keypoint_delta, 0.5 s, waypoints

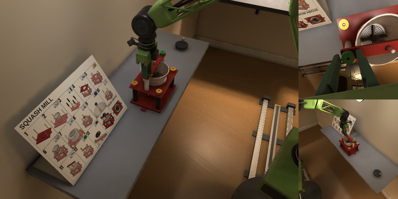R -3 659 786, 0 100 0, 38 0 93, 35. Base. Camera 855, 1 72 70, 100 -1 0

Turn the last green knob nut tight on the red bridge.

R500500500543500501458499500
